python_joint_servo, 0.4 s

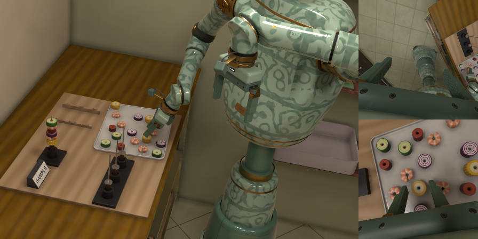R joints -23 44 -31 108 12 -78 -59, 224 -375 69, 34 -36 -87, -73 -69 0, 46. L joints 128 43 -112 104 151 -107 90, 409 211 560, 0 0 -100, 0 -100 0, 110. Torso joints 601. Base. Camera 1271 1033 1254, -54 -64 -54, -80 58 12
right.servo_j([-0.398, 0.772, -0.541, 1.892, 0.215, -1.366, -1.024])
right.gripper.move(0.046)
left.servo_j([2.226, 0.750, -1.951, 1.822, 2.635, -1.874, 1.573])
left.gripper.move(0.110)
torso.move(0.601)
base.move(0.000, 0.000, 0.000)

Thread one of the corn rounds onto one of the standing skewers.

right.servo_j([-0.362, 0.736, -0.575, 1.800, 0.167, -1.304, -1.029])
left.servo_j([2.226, 0.750, -1.951, 1.821, 2.635, -1.874, 1.572])
